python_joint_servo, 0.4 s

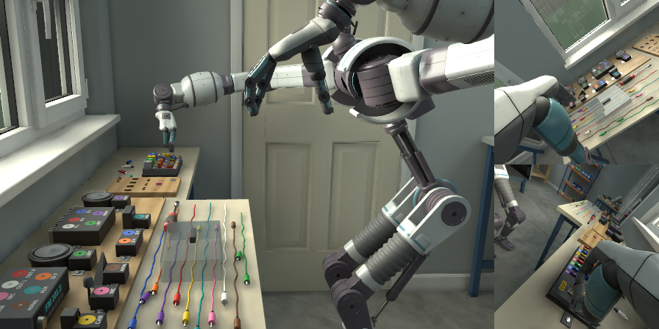R joints 111 56 -90 72 129 -79 -90, 759 -382 55, -2 6 -100, -15 99 6, 0, tips 24 46 133, 27 70 136, 9 56 80. L joints 102 131 -53 128 112 -63 3, 362 582 369, 0 0 -100, -100 0 0, 119, tips 22 14 152, 30 -130 154, 6 -130 154. Torso joints 388. Base. Camera 445 1503 487, 0 -97 -25, -100 0 0
right.servo_j([1.943, 0.981, -1.570, 1.250, 2.246, -1.383, -1.579])
right.gripper.move(0.000)
right.move_thumb(0.024, 0.046, 0.133)
right.move_index(0.027, 0.070, 0.136)
right.move_middle(0.009, 0.056, 0.080)
left.servo_j([1.780, 2.284, -0.926, 2.227, 1.956, -1.095, 0.049])
left.gripper.move(0.119)
left.move_thumb(0.022, 0.014, 0.152)
left.move_index(0.030, -0.130, 0.154)
left.move_middle(0.006, -0.130, 0.154)
torso.move(0.388)
base.move(0.000, 0.000, 0.000)

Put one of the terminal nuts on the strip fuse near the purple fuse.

right.servo_j([1.932, 0.975, -1.567, 1.240, 2.244, -1.379, -1.587])
right.move_thumb(0.024, 0.049, 0.132)
right.move_index(0.027, 0.067, 0.134)
right.move_middle(0.009, 0.055, 0.081)
